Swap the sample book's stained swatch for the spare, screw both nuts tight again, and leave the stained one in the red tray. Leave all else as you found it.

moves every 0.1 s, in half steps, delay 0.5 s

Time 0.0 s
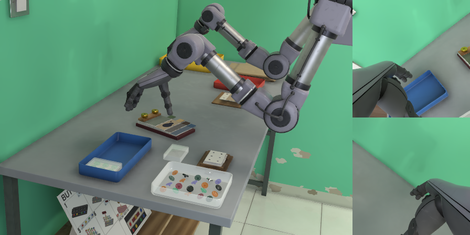C521 R514611707500600500405500531096t515488623i526605624m505606625r484606622l460602603e599601666 L487616572500600500595500469096t515512623i526395624m505394625r484394622l460398603e579607552

hold
R500496500 L500496500
R500486500e500486500 L500486500e500486500
R500474500e500472500 L500474500e500472500
R499462502e500462500 L500462500e500462500
R500454500e497458501 L500454500e497458501
R500446500e496454500 L500446500e495454502
R500448500e497454501 L498448499e496454500
R500454500e500456500 L500454500e498456499
R500458500e500458500 L500458500e500458500
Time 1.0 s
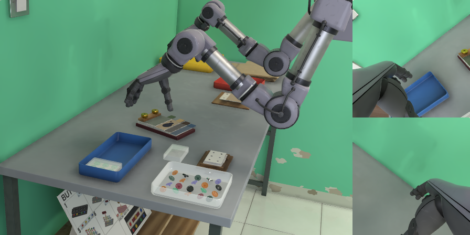C521 R514606707500600500405500531096t515488623i526605624m505606625r484606622l460602603e598596666 L487611572500600500595500469096t515512623i526395624m505394625r484394622l460398603e579603553

R500460500e500460500 L500460500e500460500
R500462500e500460500 L500462500e502460501
R500460500e500458500 L500460500e502458501
R500462500e503460499 L500462500e503458499
R500458500e500456500 L500458500e500456500
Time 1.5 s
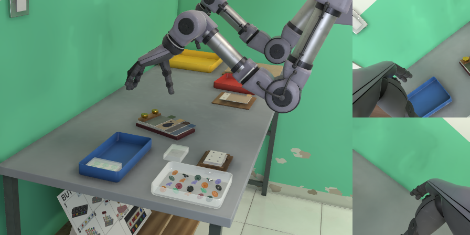C521 R514593707500600500405500531096t515488623i526605624m505606625r484606622l460602603e598584666 L487598572500600500595500469096t515512623i526395624m505394625r484394622l460398603e578591553

R500456500e500456500 L500456500e500456500
R500456500e500456500 L500456500e500456500
R500458500e500458500 L500458500e500458500
R500464500e503460499 L500464500e503458499
R500476500e505466498 L500476500e507464499
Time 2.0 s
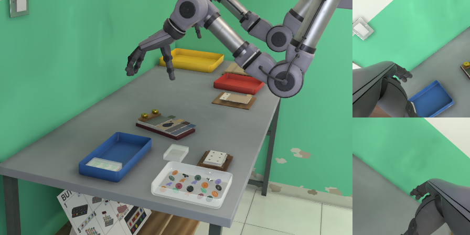C521 R514582707500600500405500531096t515488623i526605624m505606625r484606622l460602603e598573666 L487587572500600500595500469096t515512623i526395624m505394625r484394622l460398603e578580553

R500490500 L500490500
hold
hold
R500496500 L500496500
hold
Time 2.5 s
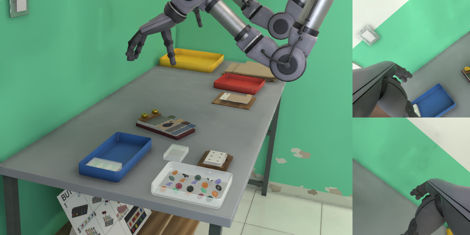C521 R514573707500600500405500531096t515488623i526605624m505606625r484606622l460602603e598562666 L487577572500600500595500469096t515512623i526395624m505394625r484394622l460398603e579569553

hold
Rr500499500
Rr502482501l501495503
Rr504452489l507468506
Rr505437461l512441488
